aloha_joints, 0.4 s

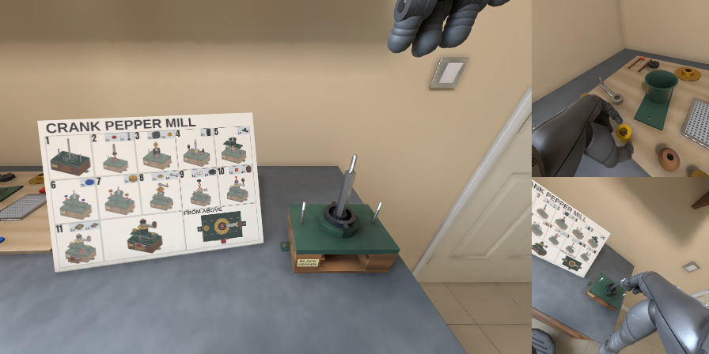R joints 169 27 -77 89 -61 115 -108, 304 -88 386, -3 0 -100, 100 0 -3, 96, tips 15 -12 123, 21 106 124, 4 106 125, -13 107 122, -28 104 102. L joints -41 101 64 39 98 -56 25, 498 797 54, 39 -23 -89, -50 -87 0, 24, tips 15 -20 124, 15 -74 125, 6 -44 74, -10 -40 66, -21 -40 59. Torso joints 133. Base. Head 0 17. Camera 214 3 368, 86 0 -52, 0 -100 0
[-0.721, 1.757, 1.113, 0.685, 1.714, -0.983, 0.437, 0.25, 0.015, -0.020, 0.124, 0.015, -0.074, 0.125, 0.006, -0.044, 0.074, -0.010, -0.040, 0.066, -0.021, -0.040, 0.059, 2.954, 0.473, -1.336, 1.549, -1.072, 2.015, -1.892, 1.00, 0.015, -0.012, 0.123, 0.021, 0.106, 0.124, 0.004, 0.106, 0.125, -0.013, 0.107, 0.122, -0.028, 0.104, 0.102, 0.133, 0.000, 0.000, 0.000, -0.001, 0.297]

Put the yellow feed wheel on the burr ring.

[-0.818, 1.801, 1.120, 0.579, 1.839, -0.939, 0.354, 0.25, 0.015, -0.019, 0.125, 0.015, -0.074, 0.125, 0.006, -0.044, 0.074, -0.010, -0.040, 0.067, -0.021, -0.040, 0.059, 2.954, 0.472, -1.336, 1.549, -1.072, 2.015, -1.892, 1.00, 0.015, -0.012, 0.123, 0.021, 0.106, 0.124, 0.004, 0.106, 0.125, -0.013, 0.107, 0.122, -0.028, 0.104, 0.102, 0.133, 0.000, 0.000, 0.000, 0.000, 0.299]
